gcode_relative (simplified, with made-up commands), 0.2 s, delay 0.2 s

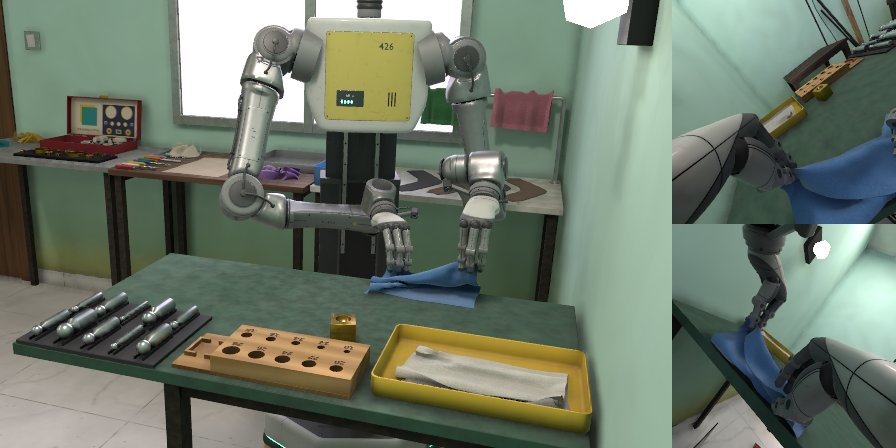R 431 65 813, 54 5 -84, 84 9 54, 14, tips 16 35 134, 25 66 135, 6 66 135, -11 66 132. L 533 186 861, 23 -8 -97, -92 31 -24, 0, tips 17 -41 135, 26 -53 135, 7 -53 136, -11 -51 132. Base. Camera 1780 -116 1303, -96 3 -28, 2 100 2

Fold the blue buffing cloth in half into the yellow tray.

T1 G91 G1 X1.2 Y-0.4 Z0.0 A0.1 B-0.6 C0.0 S14.6
T2 G91 G1 X0.0 Y0.0 Z0.0 A0.0 B0.0 C0.0 S0.6
